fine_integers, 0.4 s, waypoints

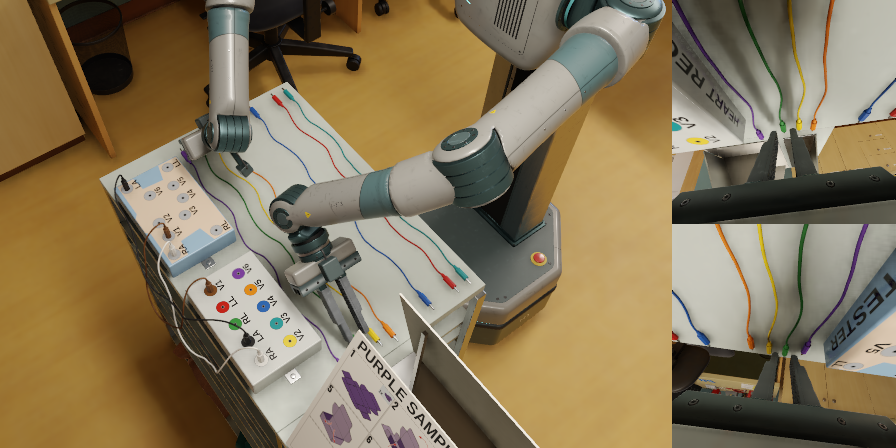R 689 -290 36, 0 -70 -71, 100 1 0, 22. L 688 291 36, 0 71 -71, -100 0 0, 22. Base. Camera 1055 734 1241, -33 -45 -83, -81 59 0
68908,-28955,3626,17541,17699,-7239,2167,68752,29131,3640,-17604,17587,7279,2236,0,0,0

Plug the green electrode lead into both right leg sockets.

68986,-29649,1456,17526,17707,-7232,2167,68783,30033,1501,-17532,17645,7250,2236,-5,0,0
